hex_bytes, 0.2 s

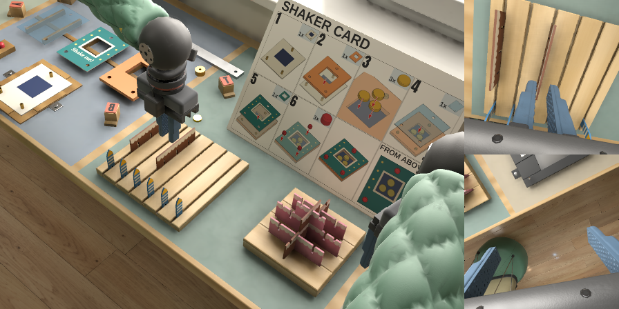R 238 620 365, 0 100 0, 61 0 -79, 110. L -82 813 812, 0 100 0, 78 0 -63, 15. Camera 903, 4 73 68, 100 -5 0

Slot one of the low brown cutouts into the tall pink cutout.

7FF8018008008008000007FE7FC857800800800DD0
